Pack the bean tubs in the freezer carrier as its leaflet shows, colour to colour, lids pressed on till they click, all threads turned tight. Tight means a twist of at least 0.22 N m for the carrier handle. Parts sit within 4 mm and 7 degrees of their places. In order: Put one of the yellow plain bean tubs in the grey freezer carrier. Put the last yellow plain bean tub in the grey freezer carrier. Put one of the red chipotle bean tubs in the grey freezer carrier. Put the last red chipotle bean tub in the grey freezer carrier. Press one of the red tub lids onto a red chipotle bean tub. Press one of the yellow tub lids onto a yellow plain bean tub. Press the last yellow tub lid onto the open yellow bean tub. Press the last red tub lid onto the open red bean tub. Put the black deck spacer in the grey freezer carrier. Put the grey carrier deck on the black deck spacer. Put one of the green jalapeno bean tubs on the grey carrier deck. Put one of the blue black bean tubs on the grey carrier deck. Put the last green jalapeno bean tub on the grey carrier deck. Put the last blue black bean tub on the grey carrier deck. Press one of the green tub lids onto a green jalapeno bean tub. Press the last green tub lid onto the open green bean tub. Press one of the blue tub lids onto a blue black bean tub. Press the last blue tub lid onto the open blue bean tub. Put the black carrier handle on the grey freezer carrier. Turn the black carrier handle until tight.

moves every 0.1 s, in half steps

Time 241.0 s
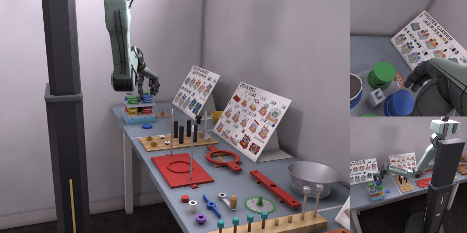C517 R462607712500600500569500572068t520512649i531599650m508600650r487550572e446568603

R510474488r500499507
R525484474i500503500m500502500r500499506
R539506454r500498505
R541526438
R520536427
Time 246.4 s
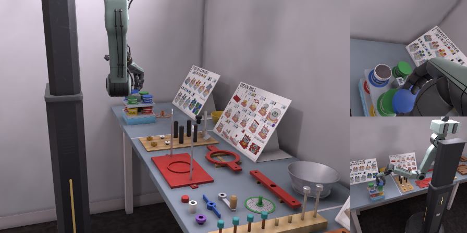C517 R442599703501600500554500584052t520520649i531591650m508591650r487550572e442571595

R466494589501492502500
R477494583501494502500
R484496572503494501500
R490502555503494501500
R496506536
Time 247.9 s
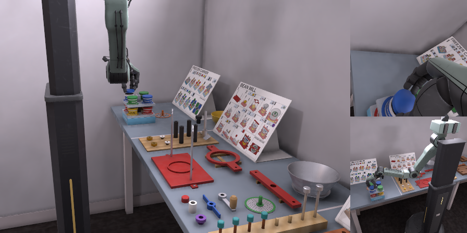C517 R435605726500600500548500588052t520520649i531591650m508591650r487550572e438562614

R500520500
R500510500
R500506500
R500506500
R500508500
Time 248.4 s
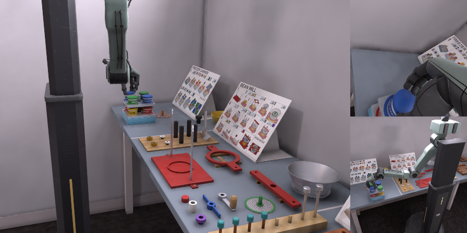C517 R434608726500600500548500588052t520519649i531591650m508591650r487550572e438562613

R499510498
hold
hold
R502506499
hold
R501502497
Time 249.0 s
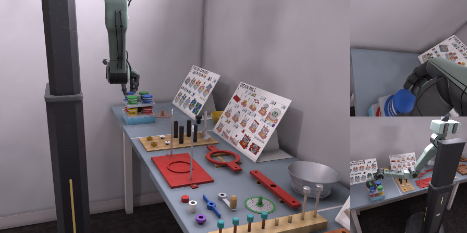C517 R434608726500600500548500588053t520519649i531591650m508591650r487550572e438562613

R499490498
R500476500
R500464500
R500464500
R500478500
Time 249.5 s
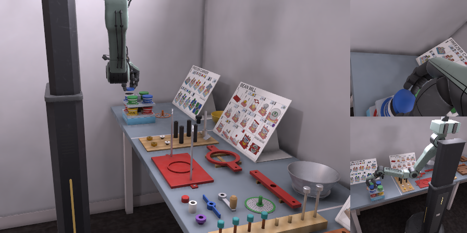C517 R434601726500600500548500588053t520519649i531591650m508591650r487550572e438562614

hold
hold
R502512499
R502524499
R502528499
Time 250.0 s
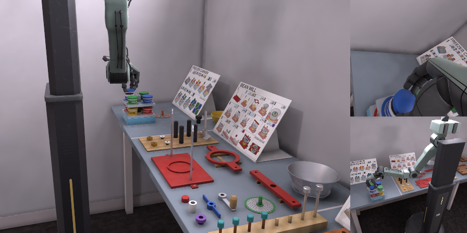C517 R435604726500600500548500588053t520519649i531591650m508591650r487550572e438562614

R500524500
R500518500
R500510500
R500506500
R499506498
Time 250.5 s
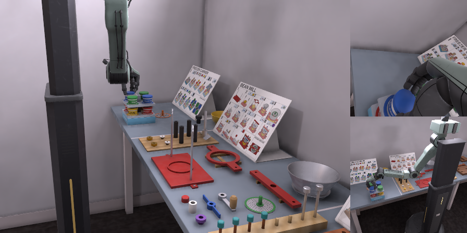C517 R435608726500600500548500588053t520519649i531591650m508591650r487550572e438562613

R499508498
R500512500
hold
hold
hold
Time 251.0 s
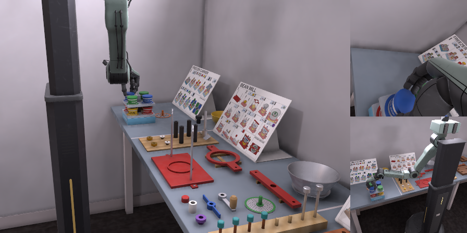C517 R435609726500600500548500588053t520519649i531591650m508591650r487550572e438562613

R501488497
R502472499
R500464500
R500464500
R500478500
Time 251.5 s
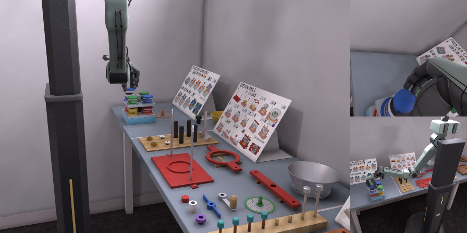C517 R435602726500600500548500588053t520519649i531591650m508591650r487550572e438562614

hold
R500500500
hold
R500498500
R500486500
R500472500
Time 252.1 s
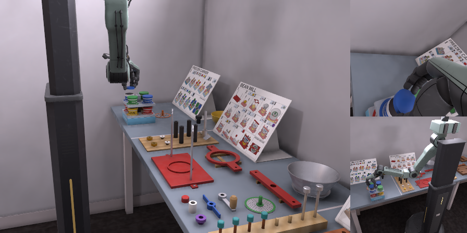C517 R435599726500600500548500588053t520519649i531591650m508591650r487550572e438561614

R499462498
R500454494500502500500
R498444482500504500500
R496440465500506500500
R493454439499508498500
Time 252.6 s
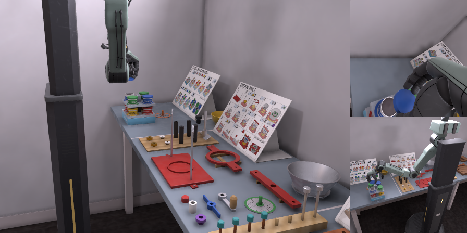C517 R434585720500600501551499586053t520519649i531591650m508591650r487550572e437561614

R492472414497508499500
R503488401498508501500
R518498398498510501500
R540504405497510499500
R555510418497510499500
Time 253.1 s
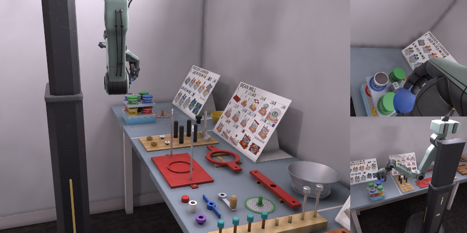C517 R439583694500600501559499581053t520519649i531591650m508591650r487550572e439570597

R552540439496510501500
R541574455496510501500
R528594471497512499500
R519600482499512498500
R512602487500510500500
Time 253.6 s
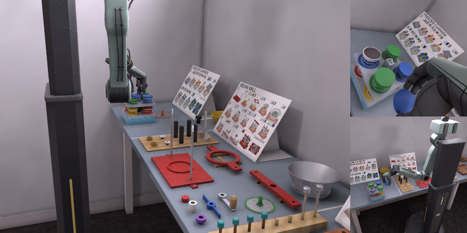C517 R448605685500600500567500574053t520519649i531591650m508591650r487550572e444575580

R511602490500510500500
R508602493502510499500
R504602494502510499500
R502600495502508499500
R502592499502506499500
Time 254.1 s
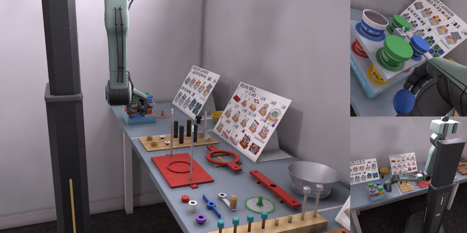C517 R450633683500600500573500568053t520519649i531591650m508591650r487550572e445576575

R500578500500506500500
R500562500500506500500
R500544500
R499530498
R499516498
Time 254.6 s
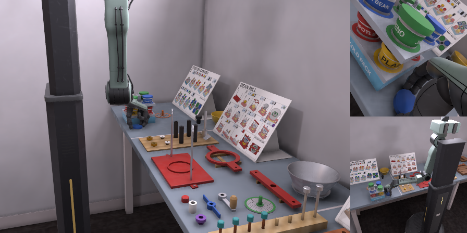C517 R450645683500600500575500566053t519519649i531591650m508591650r487550572e445576576

hold
R499510498
hold
Rt500505500m500497500
R499508498t500502500i500499500m500499500
Rt500499500i500501500m500501500
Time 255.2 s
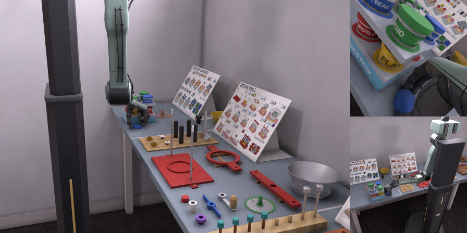C517 R450645683500600500575500566053t519519649i531591650m508591650r487550572e445576576

hold
Rt500499500i500502500m500501500
Rt500498500i500502500m500502500
R499506498t500496500i500504500m500504500
R499496498t501491500i500510500m500508500r500499502
R501484497t501487500i500515500m500513500r500499505
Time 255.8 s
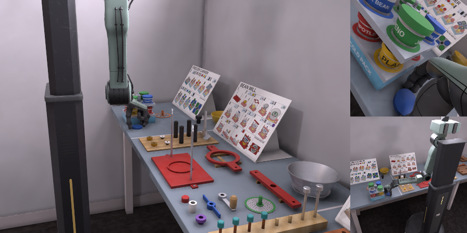C517 R450645683500600500575500566067t520512649i531598650m508598650r487549573e445576576

R502468499t500492500i500511500m500509500r500499506
R500458500t500498500i500503500m500503500r500500505
R499458498r500500503
R499464498i500498500
R500478500
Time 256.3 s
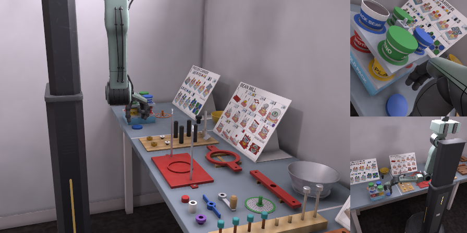C517 R450635683500600500575500566077t520508649i531604650m508604650r487549579e445576575

hold
R500500500
hold
R500502500t500502500i500498500m500498500
R500516500t500505500i500495500m500495500
R503532501t500504500i500498500m500498500
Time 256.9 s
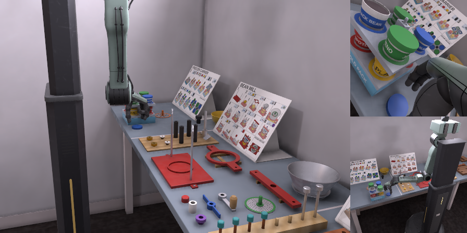C517 R450636683500600499575500566073t520510649i531602650m508602650r487549579e445576575

R503540501502500499500t500501500i500499500
R503538501i500499500m500500501
R500530500t500504500i500497500m500497500r500500499
R500520500t500501500i500498500m500499500r500500501
R500512500t500503500i500498500m500499499r500500501
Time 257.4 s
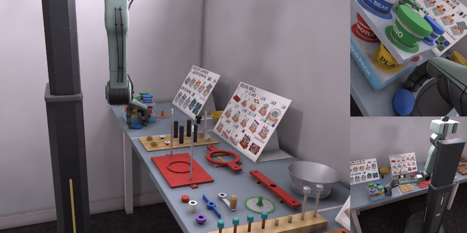C517 R450645683500600500575500566066t520514649i531599650m508600650r487549579e445576576

Rt500499500i500501500
hold
Ri500501500
Rt500502500i500498500m500499501
Rt500505500i500494500m500495501
R500502500t500509500i500491500m500492500
Rt500511500i500490500m500490500
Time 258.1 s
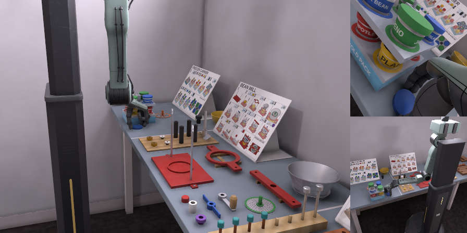C517 R450645683500600500575500566058t520517649i531594650m508595650r487549580e445576576

Rt500511500i500489500m500489500
Rt500499500i499500500m501500500
Rt500503499i499500500m500500499r500500498
Rt500505499m500500499r500500496
R499500498t500507499i500497499m500497499
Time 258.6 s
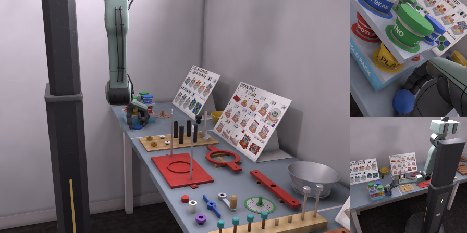C517 R450645683500600500575500566053t519519649i530590650m508591650r487549578e445576576

R501486497r500500496
R502470499r500500497
R501452502500498500500i500497500r500500497
R498436501500494500500r500501497
R496420501500492500500
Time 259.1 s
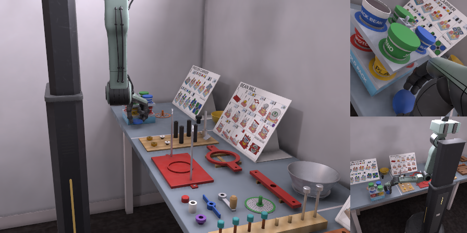C517 R450635683500600501574499568052t519519649i531590650m508591650r487549573e445576574

R497410503498492501500
R498404505498490501500
R494402506498490501500
R489400510500490500500
R484402514500488500500
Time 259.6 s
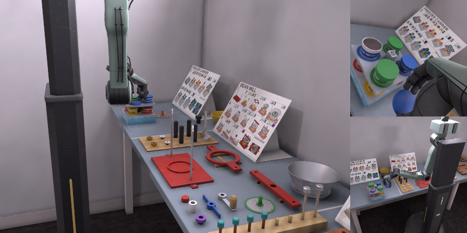C517 R449609685500600501567499574052t519519649i531590650m508591650r487550571e445576577

R476408522497488499500
R467416533497488499500
R453444553498488501500
R444474569498488501500
R449492582500488500500t502506500
